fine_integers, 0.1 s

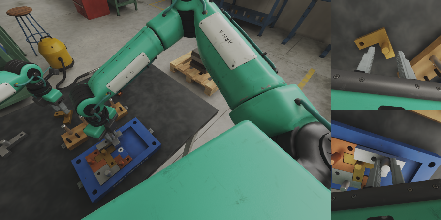R 445 18 74, -1 0 -100, 64 -77 0, 19. L 692 172 67, 0 0 -100, -76 -65 0, 45. Base. Camera 121 -37 571, 52 -31 -79, -50 -86 0
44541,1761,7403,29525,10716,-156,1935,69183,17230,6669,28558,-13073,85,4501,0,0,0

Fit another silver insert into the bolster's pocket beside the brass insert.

44513,1798,7222,29526,10683,-167,34,69163,17250,6687,28563,-13074,83,4501,-2,-2,-5
